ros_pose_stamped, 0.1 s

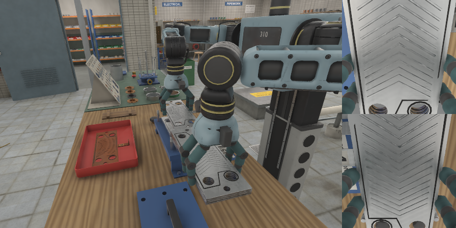R 415 -24 1003, -1 0 -100, 100 -1 -1, 83, tips 19 -49 131, 19 50 132, -19 50 132, -19 -49 132. L 442 334 1009, 0 -6 -100, -100 1 0, 83, tips 19 49 131, 19 -50 132, -19 -50 132, -19 50 132. Base. Camera 600 641 1291, -22 -89 -41, -97 25 -3
right_pose: {position: {x: 0.4153, y: -0.0241, z: 1.0028}, orientation: {x: -0.712, y: -0.702, z: 0.004, w: 0.002}}
right_gripper: {position: 0.0831}
right_thumb: {thumb_x: 0.0187, thumb_y: -0.0490, thumb_z: 0.1312}
right_index: {index_x: 0.0186, index_y: 0.0503, index_z: 0.1318}
right_middle: {middle_x: -0.0186, middle_y: 0.0502, middle_z: 0.1317}
right_ring: {ring_x: -0.0186, ring_y: -0.0493, ring_z: 0.1321}
left_pose: {position: {x: 0.4415, y: 0.3340, z: 1.0094}, orientation: {x: 0.705, y: -0.709, z: 0.020, w: 0.022}}
left_gripper: {position: 0.0830}
left_thumb: {thumb_x: 0.0190, thumb_y: 0.0494, thumb_z: 0.1308}
left_index: {index_x: 0.0186, index_y: -0.0499, index_z: 0.1317}
left_middle: {middle_x: -0.0186, middle_y: -0.0497, middle_z: 0.1317}
left_ring: {ring_x: -0.0186, ring_y: 0.0496, ring_z: 0.1315}
base: {forward: 0.0000, left: 0.0000, turn_left: 0.000}

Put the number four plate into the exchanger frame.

right_pose: {position: {x: 0.4144, y: -0.0184, z: 1.0041}, orientation: {x: -0.703, y: -0.711, z: -0.002, w: 0.002}}
right_gripper: {position: 0.0682}
right_thumb: {thumb_x: 0.0186, thumb_y: -0.0215, thumb_z: 0.1293}
right_index: {index_x: 0.0186, index_y: 0.0077, index_z: 0.1264}
right_middle: {middle_x: -0.0186, middle_y: 0.0064, middle_z: 0.1256}
right_ring: {ring_x: -0.0186, ring_y: -0.0070, ring_z: 0.1266}
left_pose: {position: {x: 0.4410, y: 0.3328, z: 1.0116}, orientation: {x: 0.704, y: -0.709, z: 0.022, w: 0.024}}
left_gripper: {position: 0.0682}
left_thumb: {thumb_x: 0.0189, thumb_y: 0.0202, thumb_z: 0.1287}
left_index: {index_x: 0.0186, index_y: -0.0061, index_z: 0.1254}
left_middle: {middle_x: -0.0186, middle_y: -0.0061, middle_z: 0.1255}
left_ring: {ring_x: -0.0186, ring_y: 0.0057, ring_z: 0.1249}
